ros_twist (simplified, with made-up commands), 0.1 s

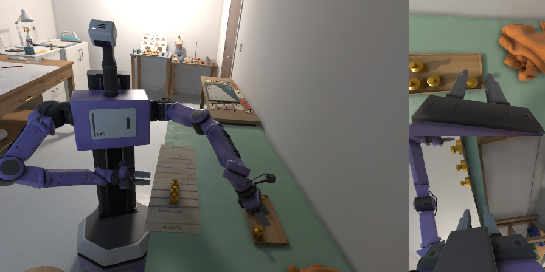R 294 124 1, 30 95 0, 0 0 -100, 30. L 735 449 100, 30 53 -79, 87 -50 0, 42. Base. Camera 1223 -43 715, -81 37 -45, 37 92 11

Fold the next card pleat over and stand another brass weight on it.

right_twist: {linear: {x: 0.000, y: 0.000, z: 0.000}, angular: {x: 0.00, y: 0.00, z: 0.00}}
right_gripper: {position: 0.030}
left_twist: {linear: {x: -0.004, y: -0.002, z: -0.016}, angular: {x: 0.00, y: 0.00, z: 0.00}}
left_gripper: {position: 0.042}
cmd_vel: {linear: {x: 0.000, y: 0.000}, angular: {z: 0.00}}
